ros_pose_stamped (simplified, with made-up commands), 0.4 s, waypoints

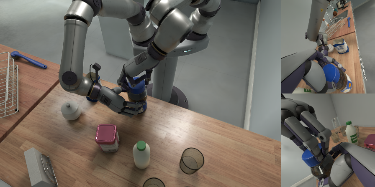R 511 -282 86, -35 77 -53, 92 38 -6, 68, tips 16 6 137, 26 92 138, 6 89 138, -15 85 134. L 504 -275 164, 0 0 -100, -7 100 0, 56, tips 17 -15 137, 26 -88 138, 6 -88 138, -11 -28 71. Camera 928 -320 654, -61 8 -79, 16 99 -2
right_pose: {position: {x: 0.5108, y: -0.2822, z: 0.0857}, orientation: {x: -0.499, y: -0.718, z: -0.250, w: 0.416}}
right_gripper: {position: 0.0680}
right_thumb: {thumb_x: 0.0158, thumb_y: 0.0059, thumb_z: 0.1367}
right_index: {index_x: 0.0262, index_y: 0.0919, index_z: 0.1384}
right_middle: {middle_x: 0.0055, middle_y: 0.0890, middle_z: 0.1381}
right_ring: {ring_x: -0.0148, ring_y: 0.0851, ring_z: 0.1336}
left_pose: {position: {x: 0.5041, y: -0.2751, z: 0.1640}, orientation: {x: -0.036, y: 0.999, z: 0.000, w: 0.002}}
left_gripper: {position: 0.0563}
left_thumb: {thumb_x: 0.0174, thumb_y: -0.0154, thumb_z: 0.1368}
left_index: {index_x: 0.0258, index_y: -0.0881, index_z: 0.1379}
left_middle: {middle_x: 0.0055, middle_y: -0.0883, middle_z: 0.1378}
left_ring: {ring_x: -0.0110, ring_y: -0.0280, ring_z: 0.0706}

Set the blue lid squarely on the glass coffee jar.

right_pose: {position: {x: 0.5118, y: -0.2825, z: 0.0869}, orientation: {x: -0.500, y: -0.717, z: -0.248, w: 0.419}}
right_gripper: {position: 0.0531}
right_thumb: {thumb_x: 0.0185, thumb_y: 0.0498, thumb_z: 0.1288}
right_index: {index_x: 0.0242, index_y: 0.0652, index_z: 0.1342}
right_middle: {middle_x: 0.0055, middle_y: 0.0725, middle_z: 0.1340}
right_ring: {ring_x: -0.0141, ring_y: 0.0804, ring_z: 0.1330}
left_pose: {position: {x: 0.5042, y: -0.2736, z: 0.1631}, orientation: {x: -0.035, y: 0.999, z: 0.003, w: 0.002}}
left_gripper: {position: 0.0623}
left_thumb: {thumb_x: 0.0174, thumb_y: -0.0119, thumb_z: 0.1368}
left_index: {index_x: 0.0260, index_y: -0.0916, index_z: 0.1380}
left_middle: {middle_x: 0.0055, middle_y: -0.0918, middle_z: 0.1377}
left_ring: {ring_x: -0.0109, ring_y: -0.0277, ring_z: 0.0710}
